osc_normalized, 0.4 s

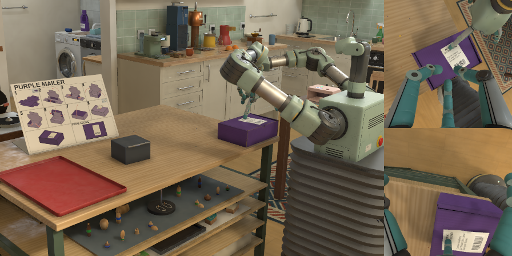R 574 -158 975, 3 -14 -99, -94 34 -7, 142, tips 0 -108 127, 93 53 131, -96 56 128. L 489 23 1099, 33 -34 -88, 1 -93 36, 27, tips 0 21 146, 19 -10 147, -19 -11 147. Base. Camera -669 1713 1587, 63 -71 -30, -74 -67 3

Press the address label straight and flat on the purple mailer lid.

[-0.029, -0.006, 0.001, -0.007, 0.002, -0.072, -1.00, 0.000, 0.000, 0.000, 0.000, 0.000, 0.000, 0.000, 0.000, 0.000, -0.001, -0.002, -0.005, 0.000, 0.000, 0.000, 0.62, 0.000, 0.000, 0.000, 0.000, 0.000, 0.000, 0.000, 0.000, 0.000, 0.000, 0.000, 0.000]
